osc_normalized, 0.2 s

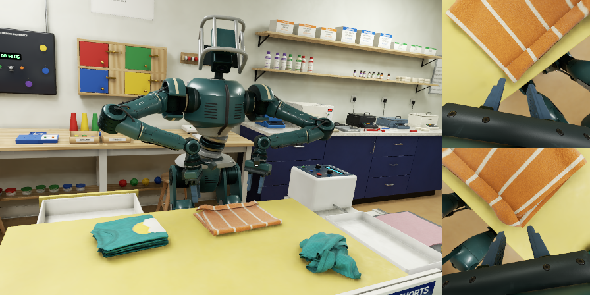R 282 -157 872, 8 15 -99, 86 -50 -1, 40. L 254 119 874, 12 -13 -98, -77 -63 -1, 41. Base. Camera 1398 -563 1368, -89 39 -23, 39 92 8

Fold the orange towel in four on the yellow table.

[0.015, -0.015, 0.074, -0.036, 0.022, 0.000, 0.19, 0.015, 0.026, 0.073, 0.029, 0.022, -0.001, 0.20, 0.000, 0.000, 0.000]
